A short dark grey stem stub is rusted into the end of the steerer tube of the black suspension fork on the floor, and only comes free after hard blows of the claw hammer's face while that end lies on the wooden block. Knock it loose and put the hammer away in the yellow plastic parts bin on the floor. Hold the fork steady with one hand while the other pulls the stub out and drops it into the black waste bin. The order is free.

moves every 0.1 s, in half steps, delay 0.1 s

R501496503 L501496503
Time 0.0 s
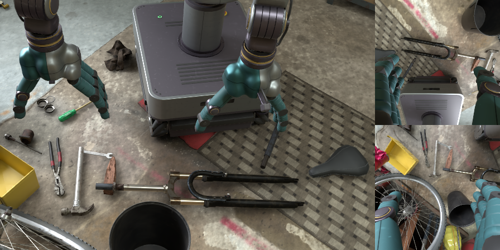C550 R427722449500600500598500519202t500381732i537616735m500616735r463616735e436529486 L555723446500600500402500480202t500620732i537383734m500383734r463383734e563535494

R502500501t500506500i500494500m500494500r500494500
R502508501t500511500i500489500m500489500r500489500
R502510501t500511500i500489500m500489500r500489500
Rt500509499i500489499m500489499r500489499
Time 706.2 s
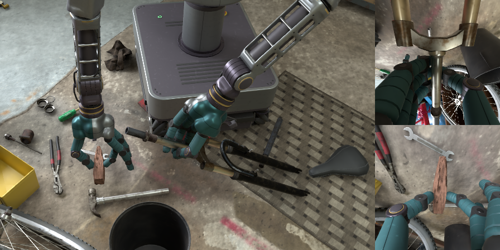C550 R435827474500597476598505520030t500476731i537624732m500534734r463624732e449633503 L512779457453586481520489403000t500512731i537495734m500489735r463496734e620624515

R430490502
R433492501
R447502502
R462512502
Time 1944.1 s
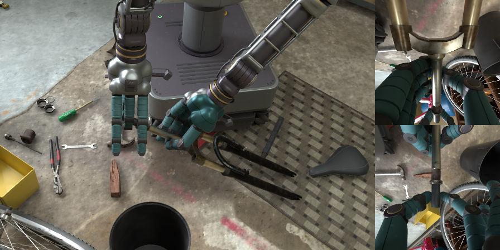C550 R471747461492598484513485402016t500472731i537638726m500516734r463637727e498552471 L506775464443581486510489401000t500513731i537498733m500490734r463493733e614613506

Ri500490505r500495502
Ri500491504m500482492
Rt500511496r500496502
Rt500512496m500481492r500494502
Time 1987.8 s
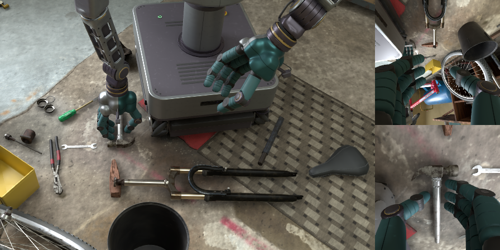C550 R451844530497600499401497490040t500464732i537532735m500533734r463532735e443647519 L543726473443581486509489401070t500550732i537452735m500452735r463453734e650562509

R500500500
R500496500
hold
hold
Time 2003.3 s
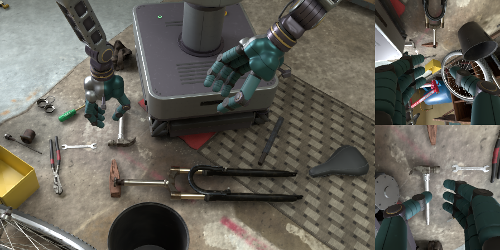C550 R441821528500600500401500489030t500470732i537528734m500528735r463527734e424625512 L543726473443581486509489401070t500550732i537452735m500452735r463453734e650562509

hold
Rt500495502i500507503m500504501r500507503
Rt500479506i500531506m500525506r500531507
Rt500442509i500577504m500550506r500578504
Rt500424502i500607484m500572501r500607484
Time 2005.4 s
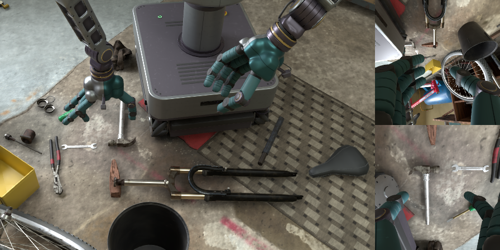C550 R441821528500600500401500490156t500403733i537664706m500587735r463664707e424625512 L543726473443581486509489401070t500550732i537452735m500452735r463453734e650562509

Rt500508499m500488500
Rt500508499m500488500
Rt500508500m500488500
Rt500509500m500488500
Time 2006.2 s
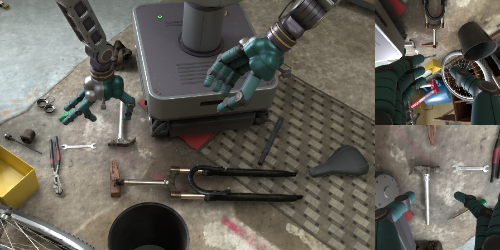C550 R441821528500600500401500490107t500423732i537664706m500559735r463664707e424625512 L543726473443581486509489401070t500550732i537452735m500452735r463453734e650562509

Rt500509500m500488492
Rt500511500m500488485
Rt500512500m500488479
Rt500512500m500489484
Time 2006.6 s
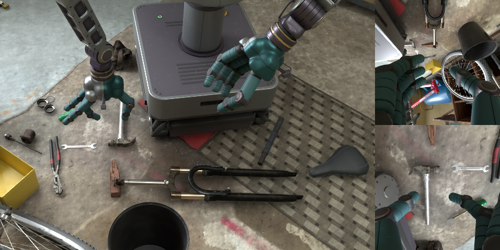C550 R441821528500600500401500490079t500434732i537664706m500542724r463664707e424625512 L543726473443581486509489401070t500550732i537452735m500452735r463453734e650562509

Rt500512500m500491491
Rt500512494m500497497
Rt500512488m500497499
Rt500511483
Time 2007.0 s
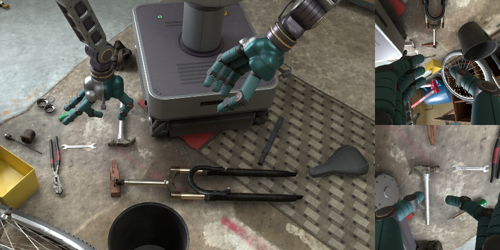C550 R441821528500600500401500490056t500449730i537664706m500532711r463664707e424625512 L543726473443581486509489401070t500550732i537452735m500452735r463453734e650562509

Rt500512481
Rt500511486
Rt500506497i500499500m500497499
Rt500499506i500496503m500492497r500496503
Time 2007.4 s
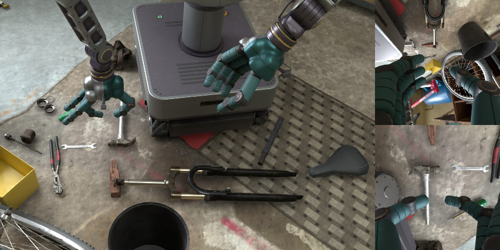C550 R441821528500600500401500490039t500464709i537664707m500531711r463664707e424625512 L543726473443581486509489401070t500550732i537452735m500452735r463453734e650562509

Rt500496502i500500499m500501500r500500499
Rt500499497m500502501r500501499
Rt500502495i500503498
hold
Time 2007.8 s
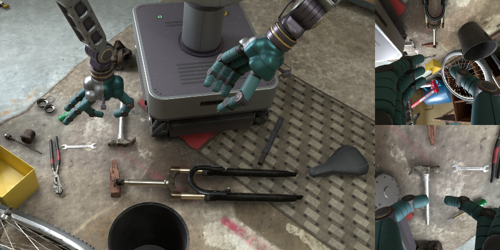C550 R441821528500600500401500490039t500463710i537663707m500530710r463664706e424625512 L543726473443581486509489401070t500550732i537452735m500452735r463453734e650562509

Rt500503499
hold
hold
R514516503
R530534506
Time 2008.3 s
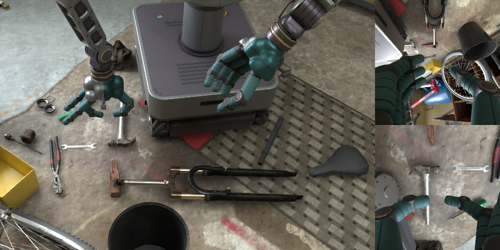C550 R441821528500600500401500490036t500466708i537665706m500530711r463664706e424625512 L543726473443581486509489401070t500550732i537452735m500452735r463453734e650562509

R541546510
R536542506
R530532506
R522522505
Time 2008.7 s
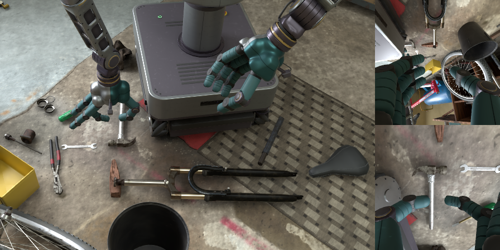C550 R447830529501600501401501490036t500466708i537665706m500530711r463664706e431634514 L543726473443581486509489401070t500550732i537452735m500452735r463453734e650562509

R512510503
hold
hold
hold
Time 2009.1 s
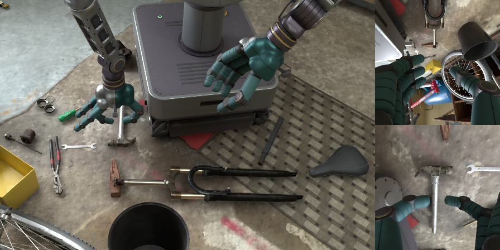C550 R450833530500600500401500490036t500466708i537665706m500530711r463664707e434637515 L543726473443581486509489401070t500550732i537452735m500452735r463453734e650562509

hold
R509516499500506500500
R515536500499508502500
R514548502499506502500
R504544502497502501500
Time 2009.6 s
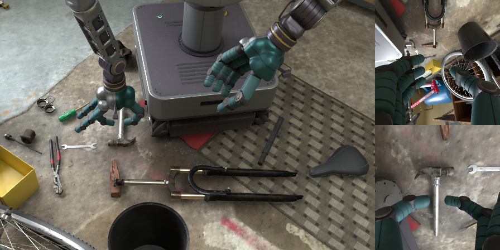C550 R452837530500600501400500493036t500466708i537665706m500530711r463664707e436640517 L543726473444581486509489401070t500550732i537452735m500452735r463453734e650562509

R501540503
R504542506
R510534508
R514526508t500501500
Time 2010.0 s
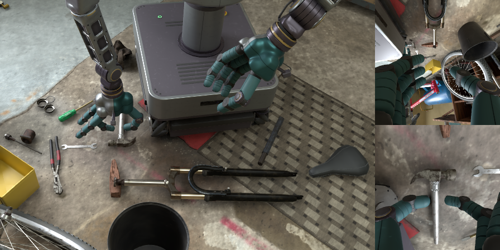C550 R451844529505600501400505494036t500466708i537665706m500530711r463664707e436647525 L543726473444581486509489401070t500550732i537452735m500452735r463453734e649562509

hold
hold
hold
R518508509
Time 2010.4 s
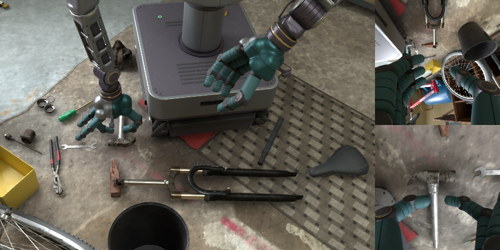C550 R450847529506600500400506494035t500467708i537665706m500530711r463664707e436649528 L543726473443581486509489401070t500550732i537452735m500452735r463453734e650562509

R518510509t500499500
hold
R518510509
R520512510
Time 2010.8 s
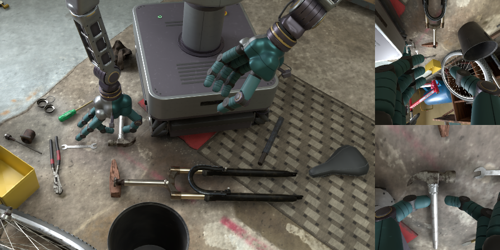C550 R450847529506600500400506494035t500467708i537665706m500530711r463664707e436649528 L543726473443581486509489401070t500550732i537452735m500452735r463453734e650562509

hold
R519512512
R500496500500500500500
hold
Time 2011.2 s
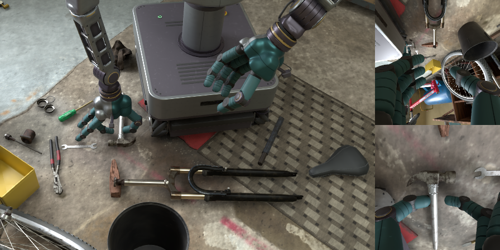C550 R450848529506600500400506494035t500467708i537665706m500530711r463664707e436650529 L543726473443581486509489401070t500550732i537452735m500452735r463453734e650562509

hold
hold
hold
R500496500 L499496502
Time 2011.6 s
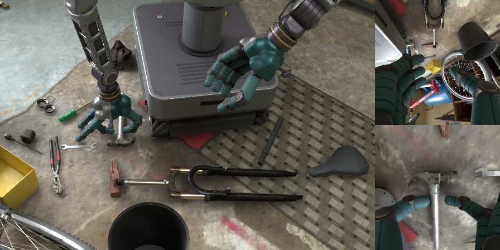C550 R450847529508600500400508494036t500466708i537665706m500530711r463664707e435650530 L544726473443581486509489401070t500550732i537452735m500452735r463453734e650562509

R506498502500500506500t500506500m500495500
R514500508498500514500
R517498511499498517500m500495500 L502498501
Rt500498500m500495500
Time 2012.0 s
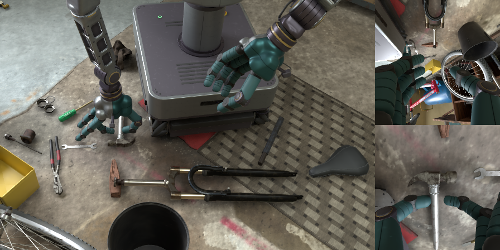C550 R450847528504600499400504494029t500470708i537665706m500527711r463664707e437649527 L543725473444581486509489401070t500550732i537452735m500452735r463453734e650562509

R515506515m500495500
R516506513m500495500
Rm500495500
Rm500495500
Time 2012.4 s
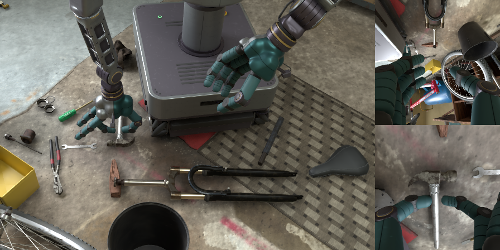C550 R450847529503600500400503495023t500471708i537665706m500521711r463664707e439649525 L543726473443581486509489401070t500550732i537452735m500452735r463453734e650562509

Rm500495500
Rm500495500
Rm500495500
Rm500495500
